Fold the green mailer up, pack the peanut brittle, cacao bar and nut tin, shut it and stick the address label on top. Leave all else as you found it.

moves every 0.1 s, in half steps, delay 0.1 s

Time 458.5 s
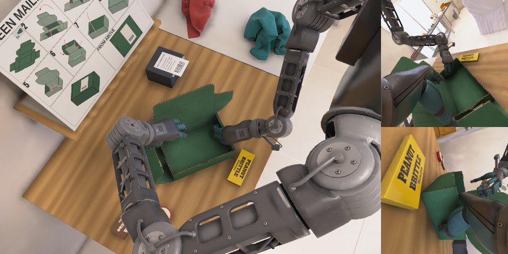C564 R519775376457574552413481454004t517535624i521553624m505555624r488556621e584692435 L472739355491598519408499460096t515512623i521394624m504393625r487394622e485657264

Le526544498
Le526544498
Le527544501
Le528546503
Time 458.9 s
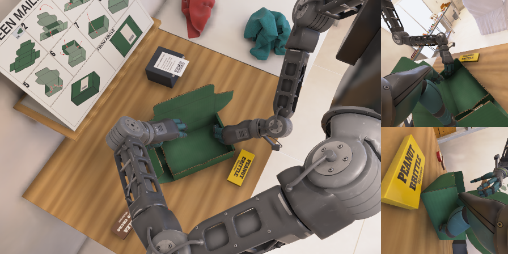C564 R519775376457574552413482454004t517535624i521553624m505555624r488556621e584692435 L472739355491598519408499460096t515512623i521394624m504393625r487393622e490666263

L502500501e531546508
Le532546511
Le533546514
Le534546518
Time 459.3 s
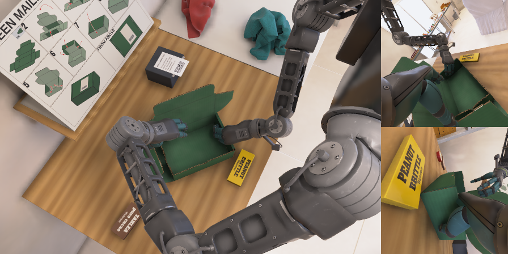C564 R519775376457574552413482454004t517535624i521553624m505555624r488556621e584692435 L472739355491598519408499460096t515512623i521394624m504393625r487393622e497676264

Le537546523
Le540544526
Le540544531
Le535536529
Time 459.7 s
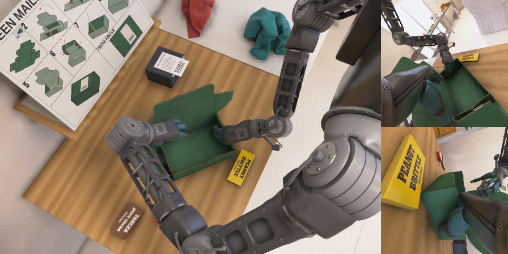C564 R519775376457574552413482454004t517535624i521553624m505555624r488556621e584692435 L472739355491598519408499460096t515512623i521394624m504393625r487393622e505685268

hold
hold
hold
hold
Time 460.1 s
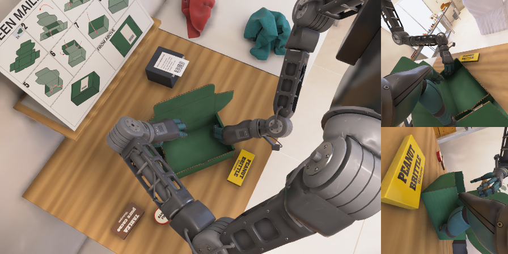C564 R519775376457574552413482454004t517535624i521553624m505555624r488556621e584692435 L472739355491598519409499460096t515512623i521394624m504393625r487393622e509690272

L501502492505490491500t500492501i500504501m500505500r500504500
R501502503504500501500 L500504481513478481500t500484501i500512501m500512500r500512500
R502502513504494501500 L502506475516472478500t500485501i500513501m500512500
R502500526504488501500 L501506477515472480500t500487500i500512500m500512500r500511500
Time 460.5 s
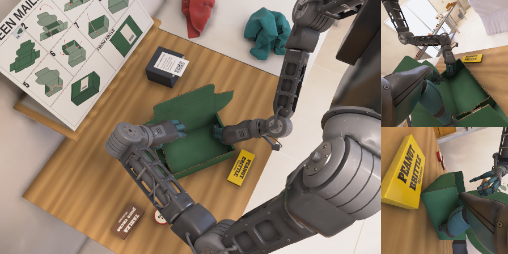C564 R519775376457574552413482454004t517535624i521553624m505555624r488556621e584692435 L472739354494598521411504455096t515508624i521397625m504396625r487396622e511691270

R499500540504482501500t503531486m500491495r500496498 L501506479513472479500t500494500i500511500m500512500r500511500
R497502546504480501500 L501506479513472479500t500494500i500505500m500510500r500510500
R496502547502476501500i498482491r500499500 L501506479515472480500i500505500m500505500r500504500
R497502552502474501500e497460552 L501506479515472480500t500495500i500501500m501500500r500503500
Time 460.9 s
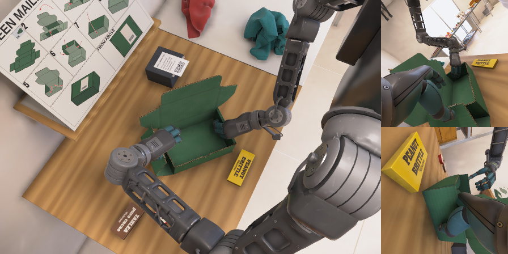C564 R518775381452573548418482445004t519535624i521554624m504553623r488553620e585688443 L473740349504595531424523439065t515493624i521413626m504412625r487411622e518693265

R496502556502472501500 L503506480515472480500t500489500i500506500m500501500
R494500555502470501500t499530486r500499500 L503506480515472480500t500497500i500502500
R494500555502470501500e516464546 L503506478515474480500t500502500i500501500m500502500
R492502554502470501500e524470540 L503506478515474480500t500506500
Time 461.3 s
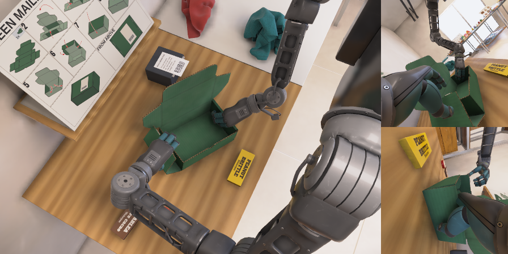C564 R517775392442573536432481429003t520535624i523554624m504553623r488553620e585679453 L473742345511589544446543428052t515484624i521418626m504415625r487416622e525695261

R491502552502470501500e518472534 L501506477513472479500
R490500547502472501500i496481490r500499500 L503508478513472479500
R491500544502474501500 L503506480515472480500
R492500537502476501500e503480516 L503506480515474482500
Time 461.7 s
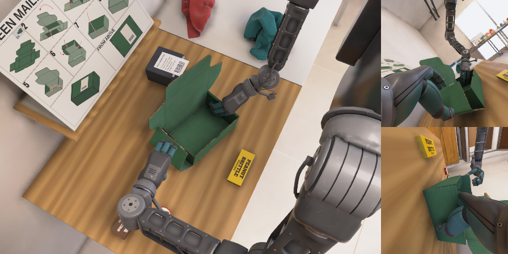C564 R515775401436573523449481416003t520535624i523554624m504553623r488552620e588673460 L474742340514582556469557424058t515490624i521417626m504416625r487416622e533697259

R493500532502480501500e504486512 L503504486508484488500
R494502523500484500500t498530486r500497499e502492507
R496502518
R497500509501498503500 L499500502
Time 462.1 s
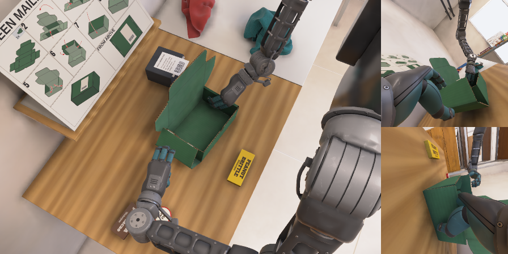C564 R513775407433573513462482409003t519535624i522554624m504553623r488552620e589669463 L474743338514576563484565425058t515490624i521417626m504416625r487416622e539698258

hold
hold
hold
hold
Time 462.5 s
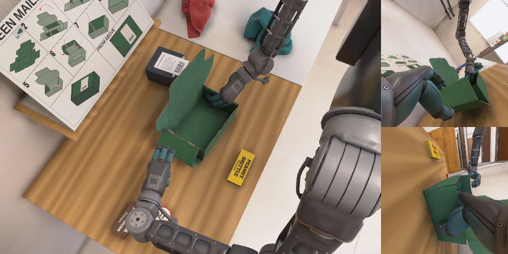C564 R513775408433573513463482409003t519535624i522554624m504553623r488552620e589669463 L474743338514576563484565425058t515490624i521417626m504416625r487416622e539698258

hold
L499498502
Rt497530487i497480490m501493497
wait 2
R500502500506496500500
R498504499512492496500
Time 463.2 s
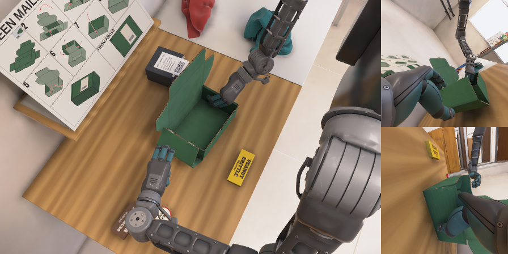C564 R513775408433573513463482409003t519535624i521554624m505553624r488552620e589669463 L474743338514576563483564425058t515490624i521417626m504416625r487416622e539698258

R497506497515490494500
R498506495515490494500t496529486r501498499
R499508497515492494500
R499510497514492496500
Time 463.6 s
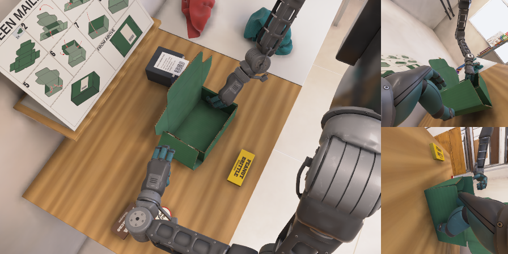C564 R512775407437576515468491406003t519535624i521555624m505552623r488551620e587668463 L474743338514576563483565425058t515490624i521417626m504416625r487416622e539698258

R500510500511494499500
R502510501508494501500t495530486m500495497r500501500
Rt501532485i499484493r499500500
L500500500
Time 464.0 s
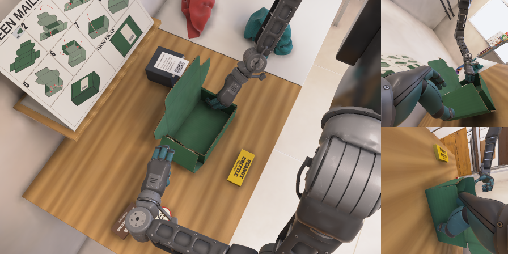C564 R512775407439578517471498404003t519535624i521555624m505552623r489550620e586667463 L474743338514576563483565425058t515490624i521417626m504416625r487416622e539698258

hold
hold
L493528502505506498500
L486556504510510497500
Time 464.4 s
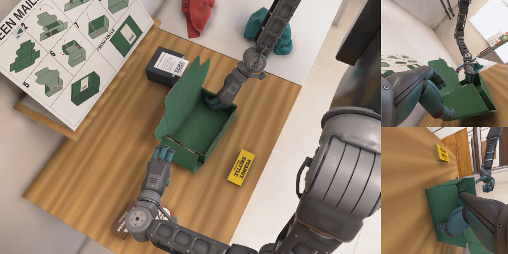C564 R512775407439577517472499404003t520536624i523555625m504552623r488550620e586666464 L474743338514576563483565425058t515490624i521417626m504416625r487416622e539698258

L480566508511512498500
L483566507511514498500
L485558507511512498500
L490550509509510499500
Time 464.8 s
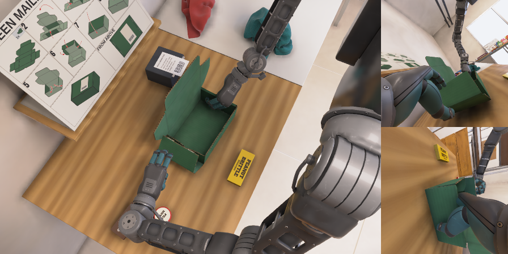C564 R512775407439577517472499404003t520536624i523555625m504552623r488550620e586667464 L471756339522570568479571433058t515490624i521417626m504416625r487416622e527699270

L499540515507510498500
L511524529505512498500
L522510539505512498500
L526500541503512497500
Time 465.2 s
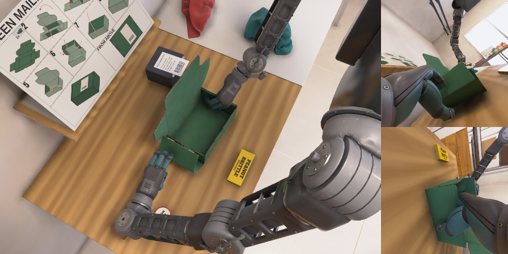C564 R512775407439577517472499404003t520536624i523555625m504552623r488550620e586667464 L471763344528565570475576440058t515490624i521417626m504416625r487416622e514695283

L527492539503512497500
L524486536505512498500
L524486534503512497500
L521488531503510499500
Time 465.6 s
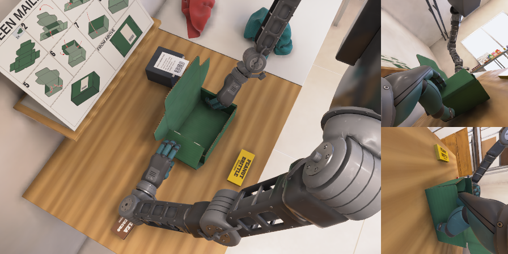C564 R512775407439577517472499404003t520536624i523555625m504552623r488550620e586666464 L477762352536562570471579445058t515490624i521417626m504416625r487416622e514695289

L520490528500508500500
L518490527500508500500
L515490524500508500500
hold
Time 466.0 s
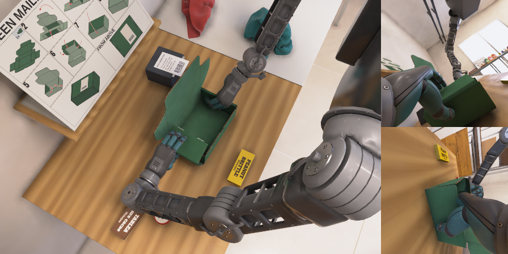C564 R512775407439577517472499404003t520536624i523555625m504552623r488550620e586666464 L481760358541561567468579448059t515490624i521417626m504416625r487416622e516697290

L505500504t500499500
L503500499
hold
hold
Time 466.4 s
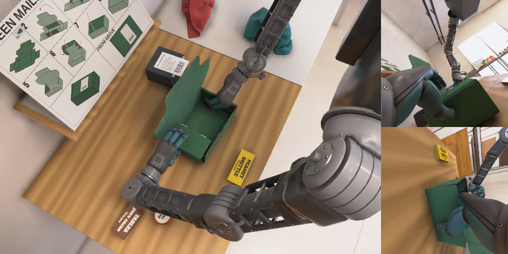C564 R512775407439577517472499404003t520536624i523555625m504552623r488550620e586667464 L482759360542562567467579448059t515491624i521417626m504416625r487416622e516697291

hold
Lt500498500
L501502498
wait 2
L504500506i500503500m500503500r500504500
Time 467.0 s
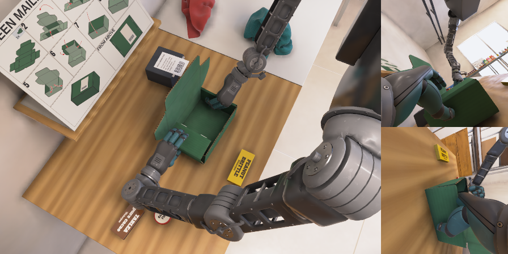C564 R512775407439577517472499404003t520536624i523555625m504552623r488550620e586667464 L482759360542561567467579448058t515490624i521417626m504416625r487416622e516697291

L509500511500502500500t500498500i500501500m500501500r500506500
L510502514t500492500i500504500m500502500
L508502513497502501500
L508506509489500507500t500492500i500504500m500502500r500503500
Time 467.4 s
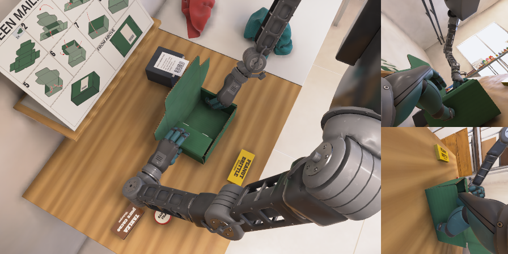C564 R512775407439577517472499404003t520536624i523555625m504552623r488550620e586667464 L483759361543562566466579448055t515489624i521419626m504418625r487421622e517697292

L504508506482500511500t500493500i500504500m500503500r500503500
L504510501482500511500t500493499m500503499r500504500
L501508503483500511500t501493499i500504499m500504499r500504500
L504508501484500509500t500494499i500504499m500504500r500504500
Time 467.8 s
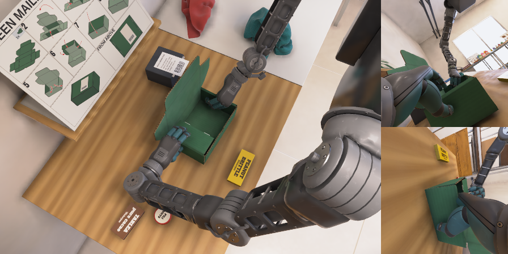C564 R512775407439577517472499404003t520536624i523555625m504552623r488550620e586667464 L484761362539571559461570440045t515482624i521424626m504421625r487424622e520699288

L504508501484500509500
L505510504479500512500t500496500i500502500m500502500r500502500
L506510506473500516500t500495500i500502500m500502500r500502500e510502472
L508510509471500518500i500502500m500502500r500502500
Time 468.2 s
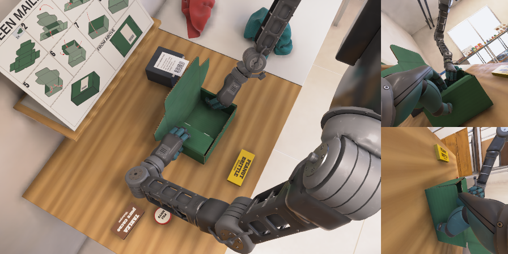C564 R512775407439577517472499404003t520536624i523555625m504552623r488550620e586666464 L484762362533580551457561433037t515478624i521427625m504425625r487428622e523700284

L508512509471500518500i500503500m500503500r500503500
L509514511471500518500t501495499
L509516511470500519500
L509518510470500519500
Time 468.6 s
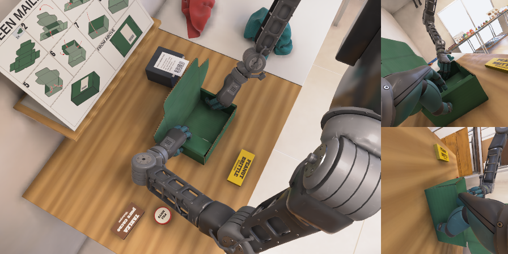C564 R512775407439577517471499404003t520536624i523555625m504552623r488550620e585666464 L484765363521592532450538422034t515477624i521429625m504427625r487431622e524700279

L509520510471500518500
L509520510471500518500t500497500i500499500
L509520510469500517500t500498500m500499500
L508520509468502519500t500499500i500498500
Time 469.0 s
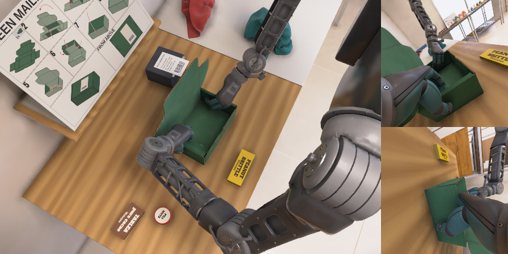C564 R512775407439578518471499404003t520536624i523555625m504552623r488550620e585666464 L484769363505600508446509416033t515477624i521430625m504428625r487431622e523699278

L506518506471502518500t500499500
L503512503483500511500
hold
L502502501r500501500
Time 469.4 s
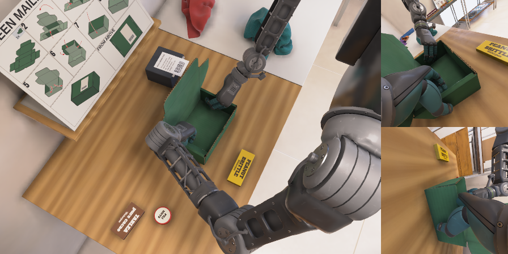C564 R512775407439577518471499404003t520536624i523555625m504552623r488551620e585666464 L485772364493599489446487417037t515480624i521428625m504427625r487431622e522699281

Lt500497499i500501500
Lt500493499i500502500m500501500
L501502498t501483497i500508499m500504500r500502499
L499502497t502478495i500510498m500505499
